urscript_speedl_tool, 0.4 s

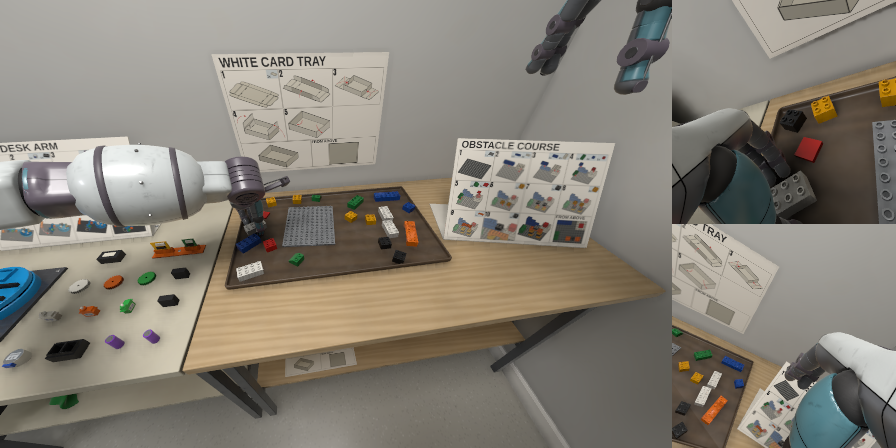R 310 37 346, 0 100 0, 3 0 100, 119, tips 21 -14 152, 30 130 154, 6 130 155. L -262 480 544, 0 100 0, 63 0 -78, 52, tips 22 -22 153, 30 -94 154, 6 -95 154. Base. Head 2 41. Camera 505, 0 66 75, 100 0 0

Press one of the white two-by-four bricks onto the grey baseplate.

speedl(in_tool([0.000, 0.000, 0.000, 0.00, 0.00, 0.00]), a=5) # right
rq_move(0) # right
set_thumb([0.000, 0.000, 0.000]) # right
set_index([0.000, 0.000, 0.000]) # right
set_middle([0.000, 0.000, 0.000]) # right
speedl(in_tool([0.000, 0.001, -0.022, 0.00, 0.00, 0.00]), a=5) # left
rq_move(167) # left
set_thumb([0.000, -0.013, 0.000]) # left
set_index([0.000, 0.015, 0.000]) # left
set_middle([0.000, 0.017, 0.000]) # left
set_base([0.000, 0.000, 0.000])
set_head([0.00, 0.00])
